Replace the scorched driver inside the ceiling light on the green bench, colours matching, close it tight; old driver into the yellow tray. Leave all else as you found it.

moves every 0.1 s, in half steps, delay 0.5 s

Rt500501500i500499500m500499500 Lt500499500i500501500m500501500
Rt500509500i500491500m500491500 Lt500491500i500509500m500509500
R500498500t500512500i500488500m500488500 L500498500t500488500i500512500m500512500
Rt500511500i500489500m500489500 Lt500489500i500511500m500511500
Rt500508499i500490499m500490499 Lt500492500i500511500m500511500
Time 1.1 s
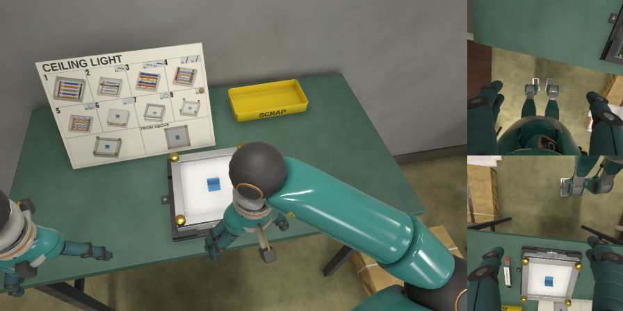C554 R508636306499600500406500466126t500425646i512574647m488574647e571605276 L425639291499600500594501534126t500575645i512426647m488426647e354594271

Rt500507500i500489500m500489500 Lt500493500i500511500m500511500
Rt500506500i500489500m500489500 Lt500494500i500511500m500511500
Rt500506500i500488500m500488500 Lt500494500i500511500m500511500
Rt500507500i500489500m500489500 Lt500494500i500511500m500511500
Rt500508500i500489500m500489500 Lt500493500i500511500m500511500
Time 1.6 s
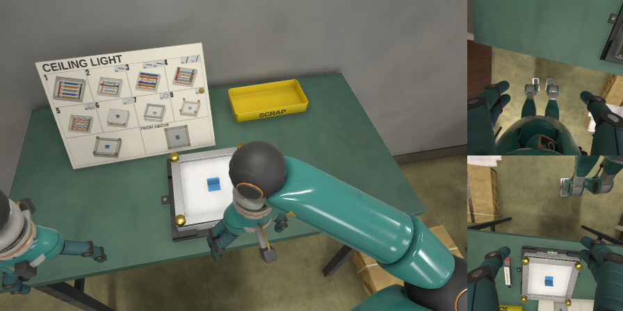C554 R508636306499600500406500466109t500436646i512562647m488562647e571605276 L425639291499600500594501534109t500564646i512438647m488438647e354594271

Rt500508500i500488500m500488500 Lt500492500i500511500m500511500
Rt500509500i500488500m500488500 Lt500491500i500512500m500512500
Rt500509500i500488500m500488500 Lt500491500i500512500m500512500 B500498500
Rt500509500i500489500m500489500 Lt500491500i500512500m500512500 B501495500
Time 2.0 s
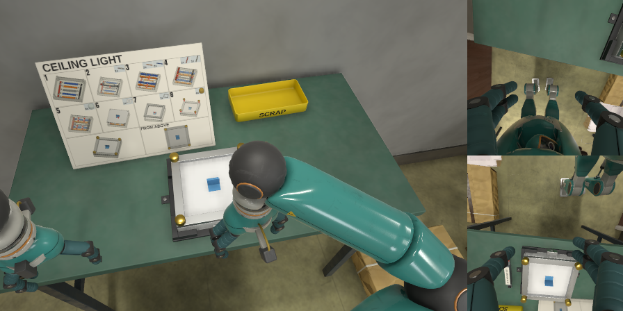C554 R508636306499600500406500466088t500444646i512549647m488549647e571605276 L425639291499600500594501534089t500556646i512450647m488450647e354594271

Rt500510500i500494500m500494500 Lt500491500i500506500m500506500 B501492501
Rt500512500i500495500m500495500 Lt500489500i500505500m500505500 B502489501
Rt500512500 Lt500488500 B502485502
Rt500504499i500495499m500495499 Lt500496499i500504499m500504499 B502482502
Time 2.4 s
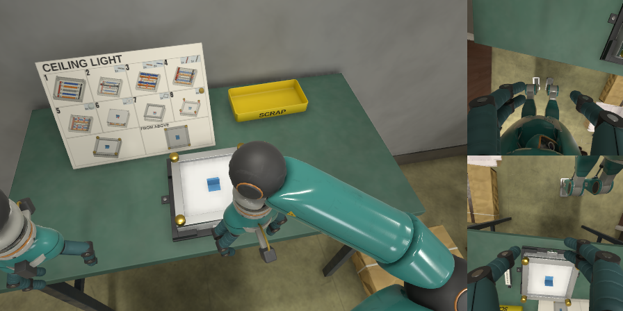C554 R508636306499600500406500466065t500453646i512536647m488536647e571605276 L425639291499600500594501534067t500547646i512463647m488463647e354594271

Rt500512496i500489497m500489497 Lt500487496i500512497m500512497 B503479502
Rt500504499i500498499m500498499 Lt500496499i500503499m500503499 B503477502
Rt500502501i500503501m500503501 Lt500489497i500506498m500506498 B504475503
Lt500501501i500494501m500494501 B504472503
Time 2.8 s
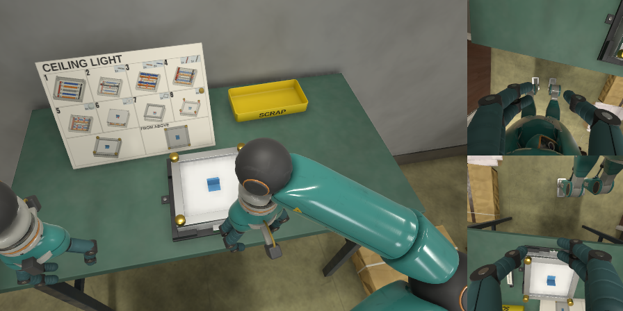C554 R511636308499600500406500466041t500467646i512526647m488526647e575605279 L428639292499600500594501534043t500534646i512474647m488474647e359594273

Ri500504501m500504501 B504470503
Lt500504502 B504468503
B505466503
B505464503
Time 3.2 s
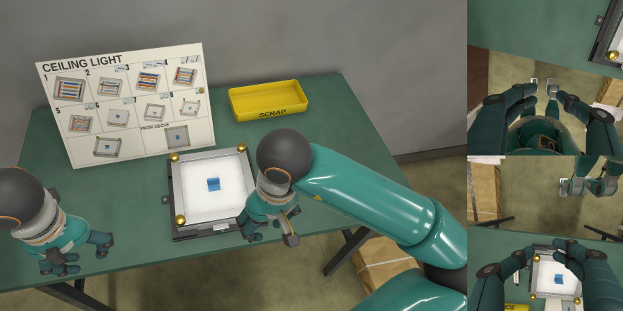C554 R519636312499600500406500466026t500476644i512519645m488519645e584605285 L436639297499600500594501535026t500524644i512481645m488481645e367594277

B505463504
B505462504
B506462504
B506462504
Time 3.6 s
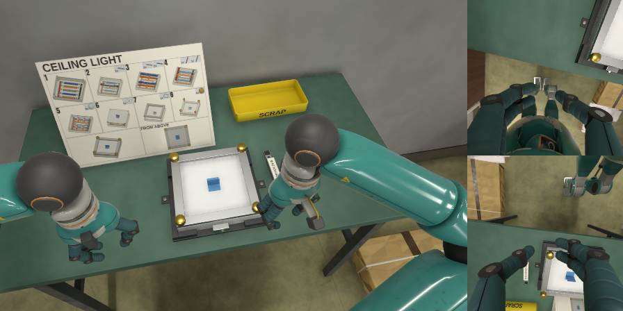C554 R529636319499600500406500465033t500474646i512524647m488524647e595605293 L447639303499600500593501536032t500525645i512476646m488476646e379594283

B505461504
B505461504
B505462504
B506463503
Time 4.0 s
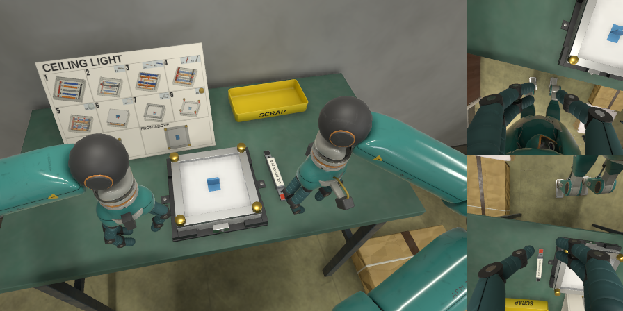C554 R543636328499600500407500464033t500474646i512524647m488524647e609605302 L461639311499600500593501537033t500526645i512476646m488476646e393594290

B506464503
B505464504
B504465504
B504467503
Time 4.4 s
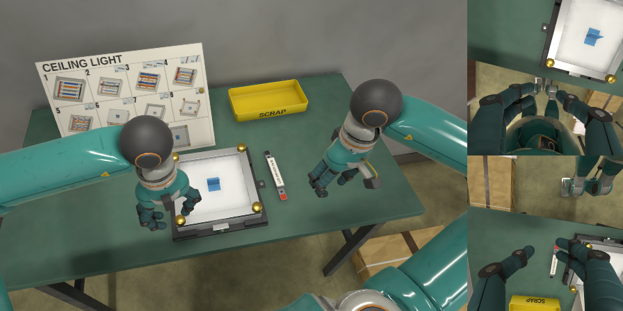C554 R557636337499600500407499462033t500474646i512524647m488524647e623605312 L475639319499600500592501538033t500526645i512476646m488476646e407594297

B504470503
B504472503
B504474503
B504476502
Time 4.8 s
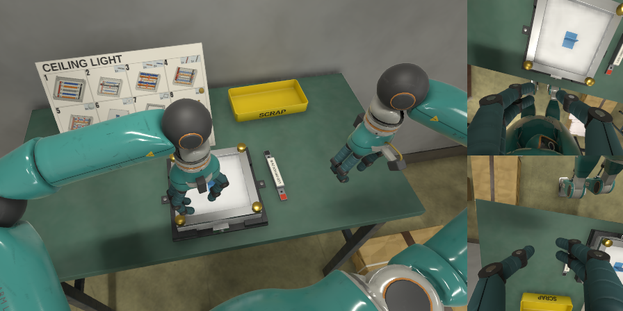C554 R567636345499600500408500462033t500474646i512524647m488524647e633605319 L486639326499600500592501539033t500526645i512476646m488476646e417594303

B503479502
B502482502
B502484501
B502488501
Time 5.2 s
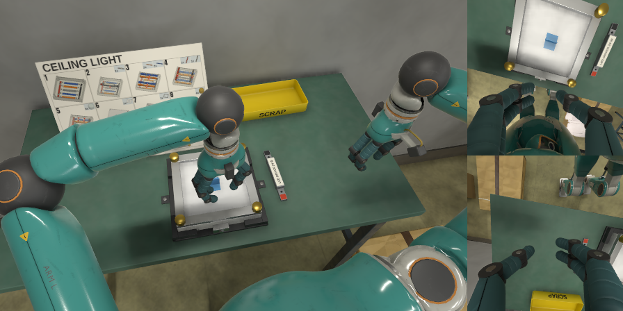C554 R578636353499600500408499461033t500474646i512524647m488524647e644605327 L497639333499600500592501540033t500526645i512476646m488476646e428594309

B501491501
B501494501
hold
hold
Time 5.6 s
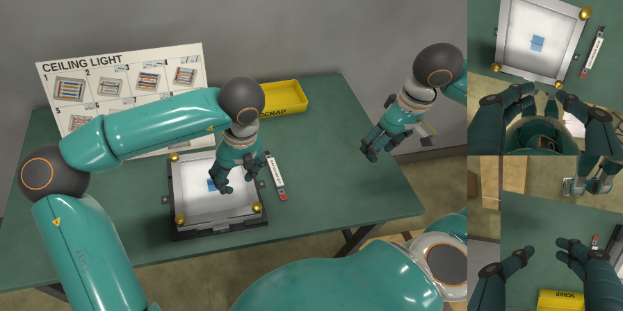C554 R586636358499600500408499460033t500474646i512524647m488524647e651605333 L505639338499600500591501540033t500526645i512476646m488476646e435594313

hold
hold
hold
L484504513500506500500
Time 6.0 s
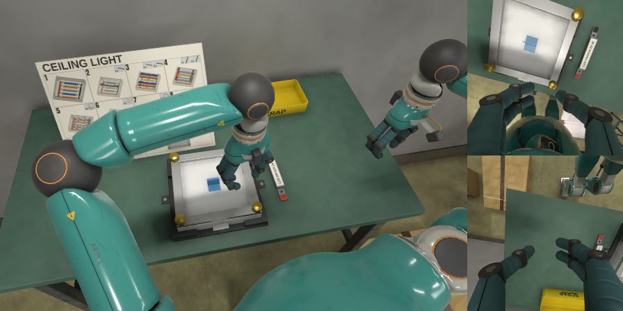C554 R589636361499600500408499460033t500474646i512524647m488524647e655605336 L508639340499600500591501541033t500526645i512476646m488476646e439594315

L465506525500514500500
L444510541500520500500
L431514551500526500500
L425516557500528500500e465524485
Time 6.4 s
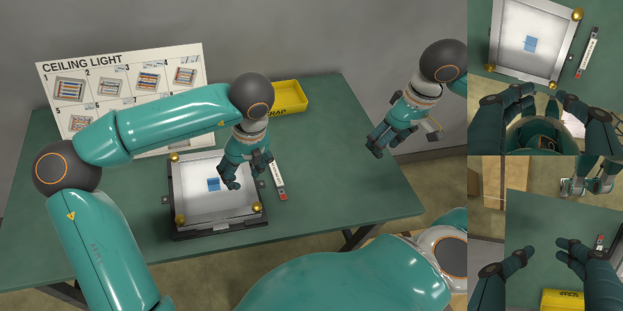C554 R589636360499600500408500460033t500474646i512524647m488524647e655605336 L508639340499600500591501541033t500526645i512476646m488476646e439594315

L425514557500528500500e471508480
L424512559502530501500e477504483
L424514559502530501500e481512488
L425516557502530501500
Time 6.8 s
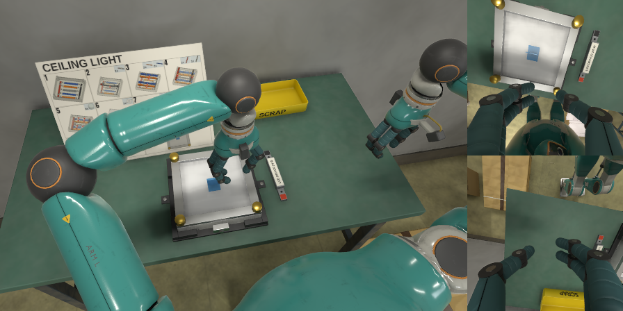C554 R589636361499600500408500460033t500474646i512524647m488524647e655605336 L501640345499600500595501532033t500526645i512476646m488476646e435598314

L424518554500528500500
L429528552500528500500
L437540547502526501500
L460544532502516501500
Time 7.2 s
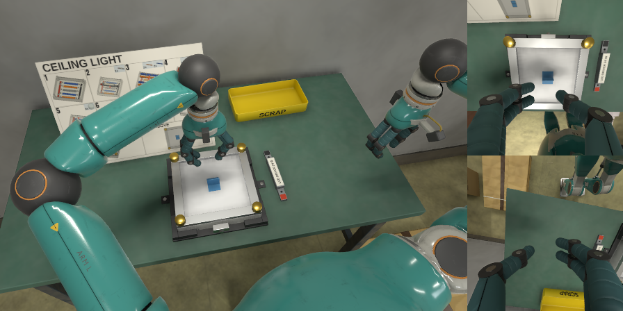C554 R589636361499600500408499460033t500474646i512524647m488524647e655605336 L485643358500600499599500511033t500526645i512476646m488476646e429601311

L482540514502508501500
L494526504
hold
hold
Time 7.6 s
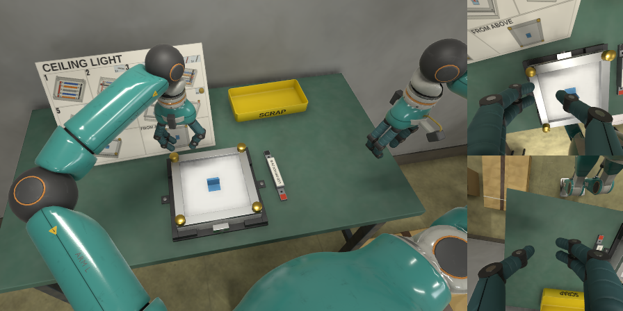C554 R589636361499600500408500460033t500474646i512524647m488524647e655605336 L467649371500600499599500487033t500526645i512476646m488476646e426608311

hold
hold
hold
hold
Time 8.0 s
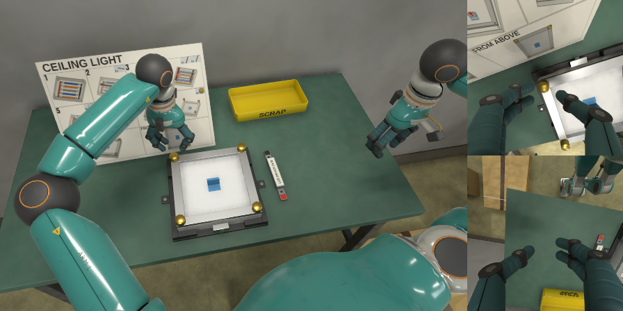C554 R589636361499600500408500460033t500474646i512524647m488524647e655605336 L463656375500600500598500481033t500526645i512476646m488476646e425611311

R502500501500502500500
R504502501
R504502501501502503500
R504502501501504503500
R504502501501504503500e506508496
R506504502500504504500e505514498
R506504502500504504500
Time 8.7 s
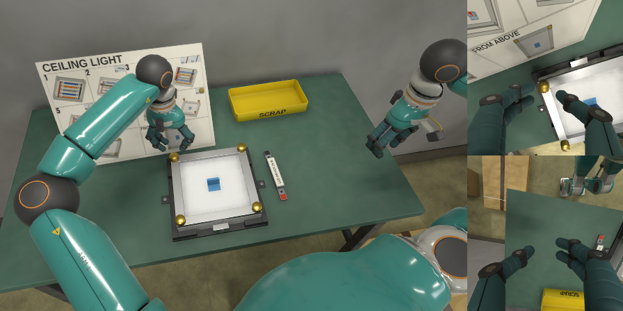C554 R590636361499600500408500461033t500474646i512524647m488524647e655605336 L463656375500600500598500481033t500526645i512476646m488476646e425611311

R506504502500504504500
R506506502500506504500e507510492
R505506504500506504500
R505506504500504506500e508518497
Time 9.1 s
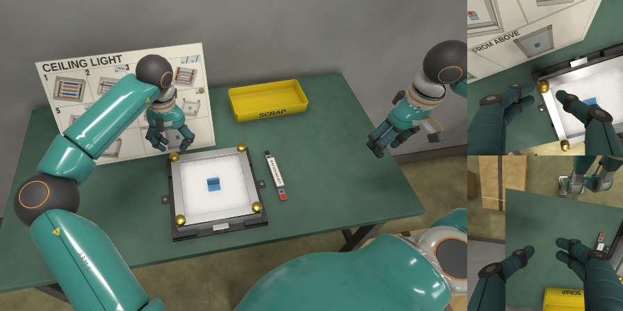C554 R591636361497600501407497463033t500474646i512524647m488524647e656607334 L463656375500600500598500481033t500526645i512476646m488476646e425611311

R505508504499506508500 L500500500
R503510503499506508500e508522497
R502512505497506507500e506526500
R500512506499506508500e506526500
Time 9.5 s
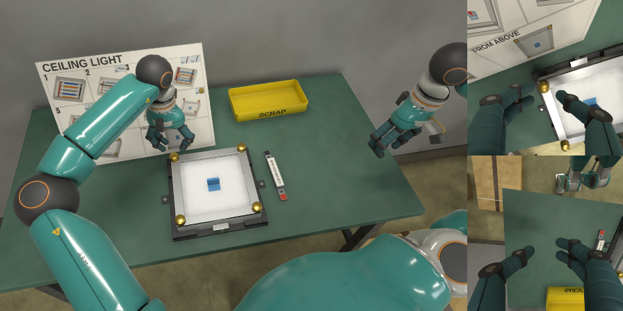C554 R592637362494600502406495466033t500474646i512524647m488524647e658609333 L463656375500600500598500481033t500526645i512476646m488476646e425611311

R500512504498504510500e507528498
R499514504498504512500e504528500
R493516506496504511500e505534504
R491516507496502511500e503538508
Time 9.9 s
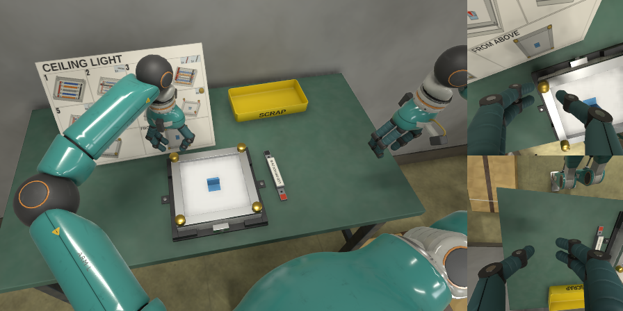C554 R592639363488599501405489471033t500474646i512524647m488524647e660614332 L463656375500600500598500481033t500526645i512476646m488476646e425611311

R487518506495502513500e502536507
R485518507494502515500e498538510
R481518506495500513500e497540514
R476518506495498513500e493542519 Le500500500
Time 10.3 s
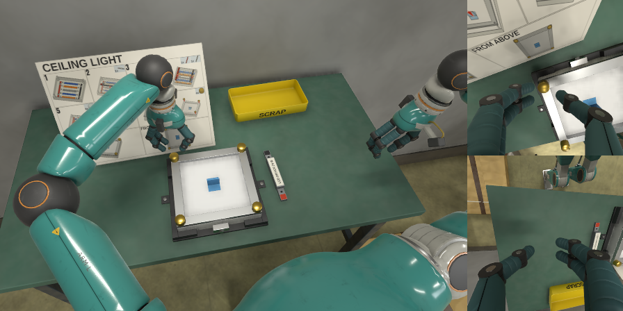C554 R592643364480598500405480475033t500474646i512524647m488524647e661621332 L463656374500600500598500481033t500526645i512476646m488476646e425611311

R470518506494496515500e490542522 Le500498500
R466518506494496515500e487542523
R462516505494494515500e480542529
R456514503494492515500e477542532
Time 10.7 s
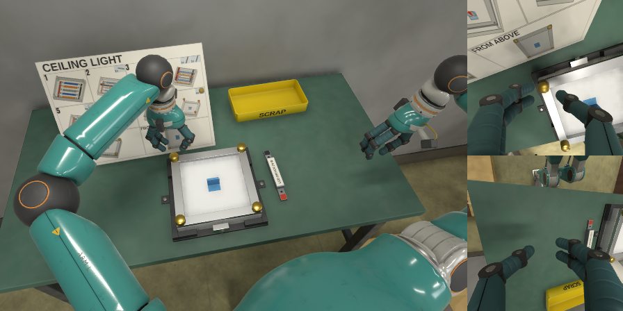C554 R589646365471596497407471477033t500474646i512524647m488524647e661627333 L463656374500600500598500481033t500526645i512476646m488476646e425611311

R452512501495490513500e471534536
R447510499493488512500e468532539
R443508498494486511500e467530541
R442506495496486511500e460526543
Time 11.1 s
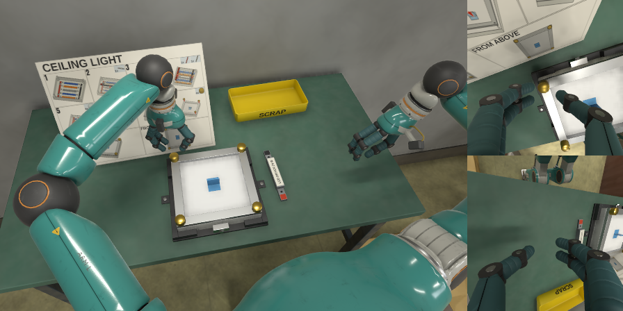C554 R581650366460591491412459475033t500474646i512524647m488524647e658638340 L463656375500600500598500481033t500526645i512476646m488476646e425611311

R439502492496484509500e454524547
R438500487497482507500e453518546
R437498485497482507500e451510545
R437496480498482506500e449504545
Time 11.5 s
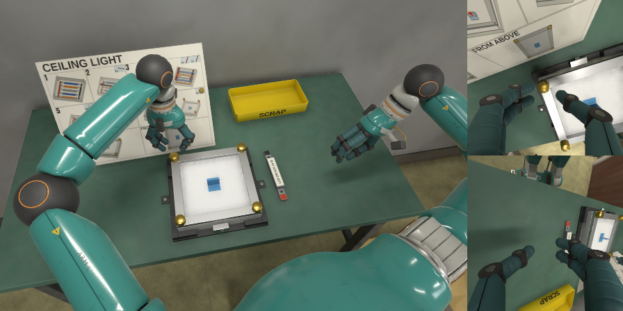C554 R571652366454587484418451471033t500474646i512524647m488524647e653643346 L463656375500600500598500481033t500526645i512476646m488476646e425611311

R438494478499482504500e444498545
R438494477499480502500e441492544
R440494473502480501500e444486541
R443492470504480500500e443478538
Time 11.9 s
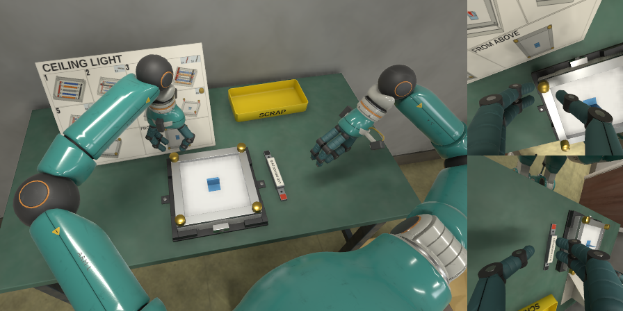C554 R557653364451584475426445462033t500474646i512524647m488524647e644648356 L463656375500600500598500481033t500526645i512476646m488476646e425611311

R447492469505480498500e442474536
R452492469506480496500e442470534
R454494468507482494500e444464530
R459494467507482492500e445460526
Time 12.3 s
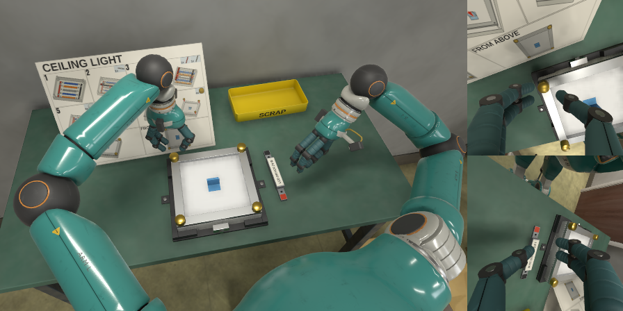C554 R544652359454582468433443452033t500474646i512524647m488524647e632648366 L463656375500600500598500481033t500526645i512476646m488476646e425611311

R463494467509482493500e445458522
R467496468512484492500e448458519
R472498472512486492500e456452513
R476500474512488492500e456452509
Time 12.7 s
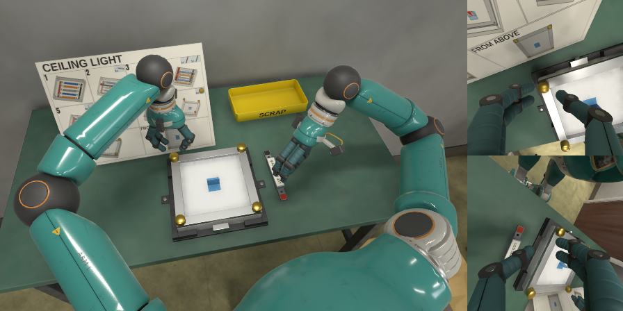C554 R532650352461585464439447440033t500474646i512524647m488524647e619642374 L463656375500600500598500481033t500526645i512476646m488476646e425611311

R479500475512488490500e457452507
R483500478512488490500e463446503
R486500482514490490500e466448500 Le500500500
R487502484514492490500e467452498
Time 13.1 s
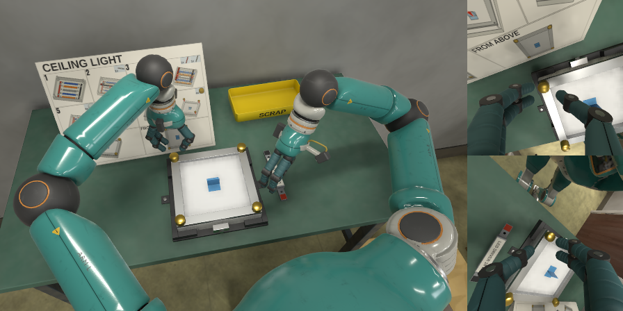C554 R524649345471590467445456429033t500474646i512524647m488524647e606633379 L463656375500600500598500481033t500526645i512476646m488476646e425611311

R490504488514494490500e470452495
R491502490514494492500e473452492
R495504492512496492500e478458491
R496502494512496492500e478462491
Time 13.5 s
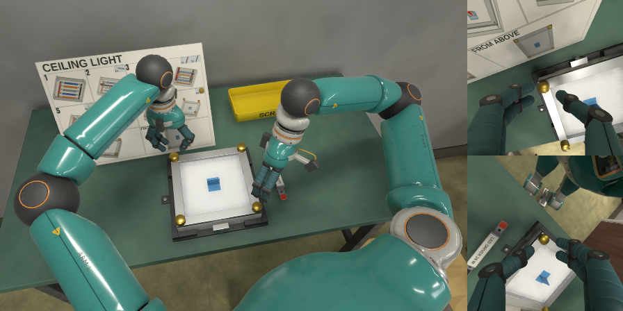C554 R520649340481595474449468421033t500474646i512524647m488524647e597621381 L463656375500600500598500481033t500526645i512476646m488476646e425611311

R497502497512496492500e478462490
R496500499511498493500e483464489
R498500499510498495500e485466488
R500502500510498495500
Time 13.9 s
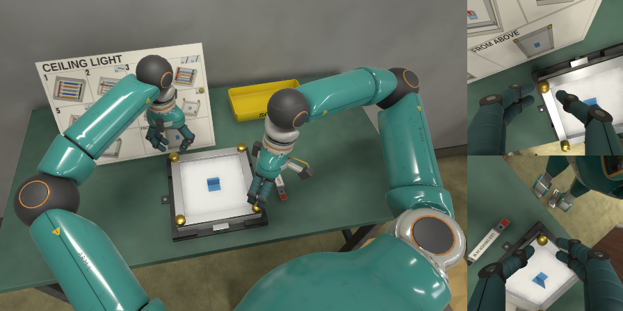C554 R518650337490598484451481415033t500474646i512524647m488524647e588608379 L463656375500600500598500481033t500526645i512476646m488476646e425611311

R500502500508500495500e489474489
R500500500508500497500
R499498502508500497500e493478491
R501500503
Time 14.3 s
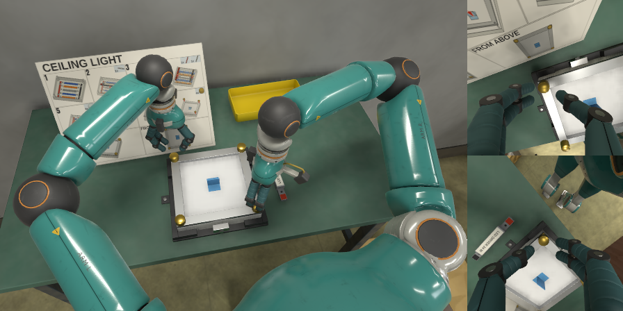C554 R517651337496600492452491413033t500474646i512524647m488524647e584600377 L463656375500600500598500481033t500526645i512476646m488476646e425611311

R502500501503500499500
R500502500503500499500
R500500500
hold
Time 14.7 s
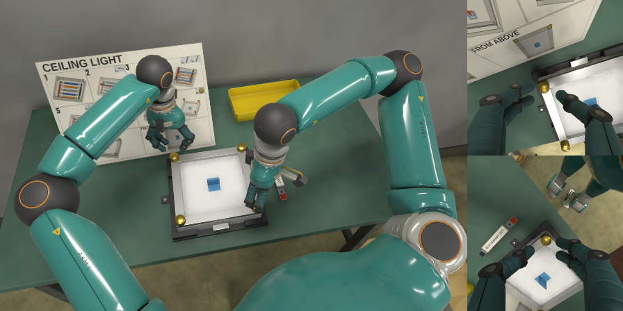C554 R517651337499600498452498412033t500474646i512524647m488524647e582596375 L463656375500600500598500481033t500526645i512476646m488476646e425611311

hold
hold
R498510499t500501500i500499500m500499500 L499506497500534500500t500498500i500501500m500501500
R496522499500502500500 L500512496500568500500t500495499i500503500m500503500
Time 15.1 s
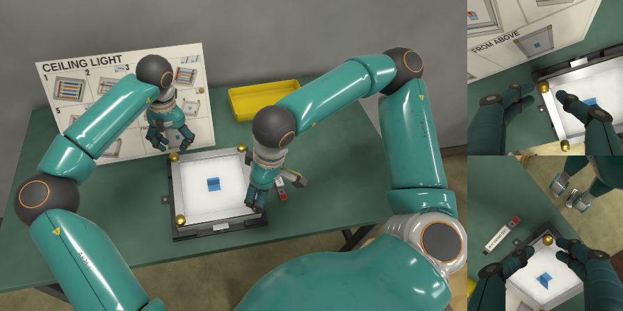C554 R517651337500600500452500412033t500474646i512524647m488524647e582595375 L463656375500600500598500481033t500526645i512476646m488476646e425611311

R494530500500506500500e492508503 L498516495500586500500t500498500i500501500m500501500
R492532499500506500500e490506503 L498516495500594500500t500501500
R494530498500504500500 L498518495502598501500
R496526499500504500500 L499520497502598501500
R498522499500506500500 L499520497500598500500
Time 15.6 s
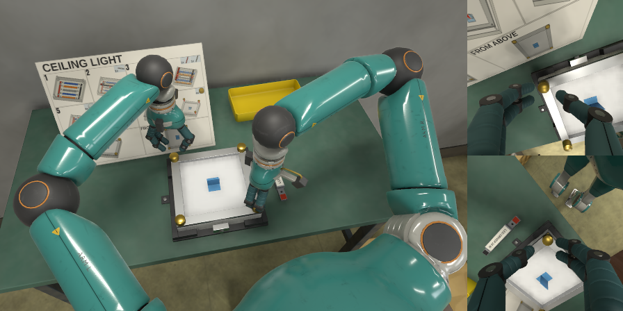C554 R517652337500600500452500412032t500475646i512524647m488524647e581596375 L463657374500600500593500464031t500525645i512476646m488476646e424612311

R500520500500506500500 L498520499500596500500
R500518500500504500500 L498520499499592502500e498506499
R500516500500504500500t500505500i500496500m500496500 L500518500499580502500t500496500i500503500m500503500
R500510500i500495500m500495500 L500508500500548500500i500504500m500504500
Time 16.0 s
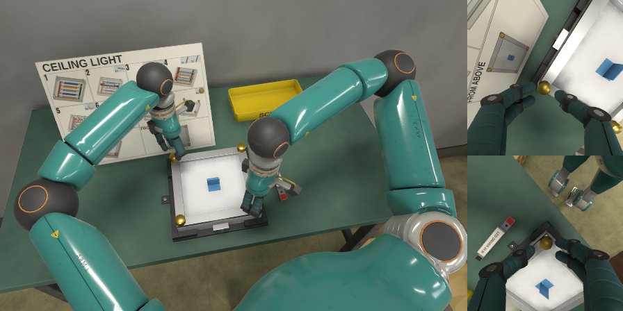C554 R516658337500600500449500414031t500475646i512524647m488524647e579597376 L463660373500600500555500417030t500524645i512477646m488477646e423614311

Rt500506500i500495500m500495500 Lt500496500
Rt500506500i500495500m500495500 Lt500496500i500504500m500504500
Rt500501500i500495500m500495500 Lt500496500i500504500m500504500
Ri500495500m500495500 Lt500496500i500504500m500504500
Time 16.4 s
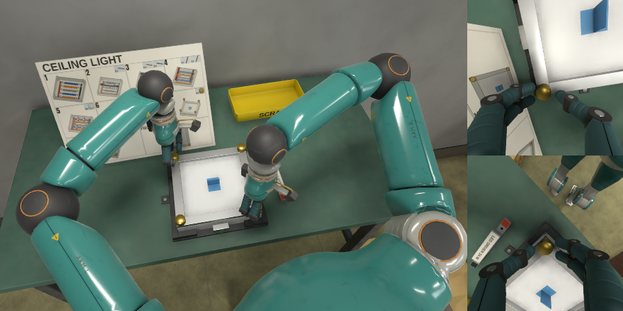C554 R516663337500600500446500416031t500475646i512524647m488524647e578599376 L462664373500600500487500401031t500525645i512477646m488477646e422618311

Ri500495500m500498500 Lt500496500i500504500m500499500
Rt500505498i500498499m500498499 Lt500499500i500499500m500501500
Rt500512496i500494497m500494497 Lt500494498i500504499m500505499
Rt500517493i500490495m500489495 Lt500490496i500508497m500510497
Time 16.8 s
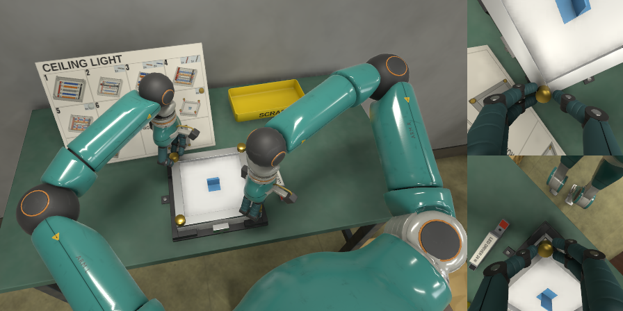C554 R516664337500600500445500417020t500481646i512518647m488518647e578600376 L462665373500600500466500406021t500519645i512481646m488481646e422618311

Rt500518492i500488495m500488495 Lt500489496
Rt500517493 Lt500489496i500508497m500510497
Ri500489496 Lm500509497
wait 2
R500498500500496500500t500524489i500483493m500482493 L500500500500496500500t500484493i500512496m500513495
R500498500500492500500t500528486i500480491m500479491 L500500500500492500500t500480491i500515495m500516494
R498498499500486500500t500528485i500479490m500478490 L500500500500488500500
R498498499500476500500 L500500500500478500500m500516494
R498498499498444499500 L500500500500444500500
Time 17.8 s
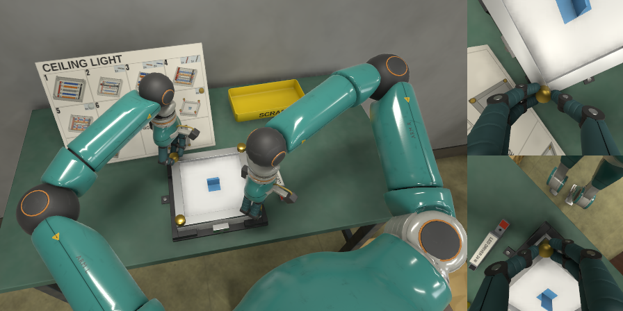C554 R516664337500600500445500417015t500483645i512514646m488515646e578600377 L462665373500600500467500406016t500516645i512484646m488483646e422618311

R496498499498410499500 L500500500500410500500
R496498499498394499500e494516504 L500500500500394500500
R496498499500390500500 L500500500500390500500
R497498497500388500500 L500500500500388500500
